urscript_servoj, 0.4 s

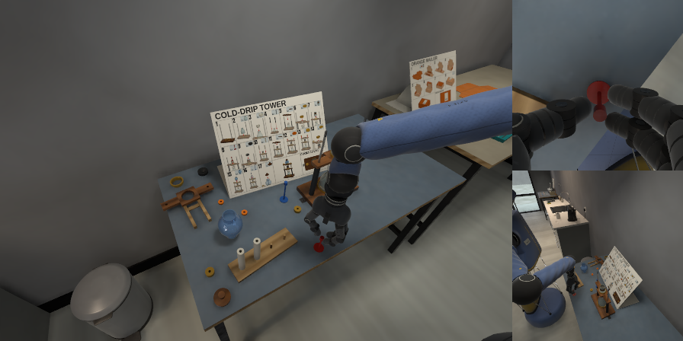R joints 102 56 -125 132 -67 -11 -66, 518 -314 78, 0 0 -100, -68 -73 0, 14, tips 0 -18 174, 15 19 177, -15 19 177. Torso joints 674. Base. Head -10 43. Camera 137 -22 775, 72 -13 -69, -18 -98 0
servoj([1.7836, 0.9814, -2.1822, 2.3069, -1.1686, -0.1953, -1.1433])
rq_move(231)
set_thumb([0.000, -0.018, 0.174])
set_index([0.015, 0.019, 0.177])
set_middle([-0.015, 0.019, 0.177])
set_torso([0.674])
set_base([0.000, 0.000, 0.0000])
set_head([-0.1779, 0.7522])

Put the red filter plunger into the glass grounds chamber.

rq_move(239)
set_thumb([0.000, -0.015, 0.176])
set_index([0.015, 0.015, 0.178])
set_middle([-0.015, 0.015, 0.178])
set_base([0.000, 0.000, -0.0003])
